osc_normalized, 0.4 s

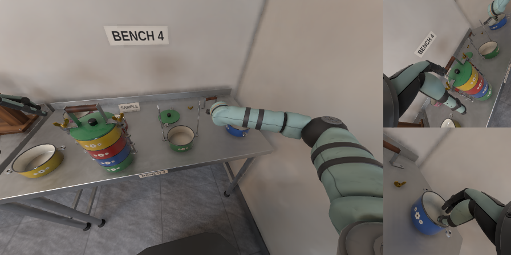R 579 -341 93, 16 -31 -94, 43 -83 35, 15, tips 12 25 105, 18 53 105, 3 53 105. L 409 289 322, 16 -8 -98, -89 42 -18, 81, tips 13 10 103, 18 -89 104, 3 -90 105. Base. Camera 158 -18 525, 68 -17 -71, -21 -98 3

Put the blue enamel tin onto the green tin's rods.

[-0.006, 0.006, -0.152, -0.001, 0.002, 0.013, 0.62, 0.000, 0.000, 0.000, 0.000, 0.000, 0.000, 0.000, 0.000, 0.000, 0.000, 0.000, 0.000, 0.000, 0.000, 0.000, -1.00, 0.000, 0.000, 0.000, 0.000, 0.000, 0.000, 0.000, 0.000, 0.000, 0.000, 0.000, 0.000]
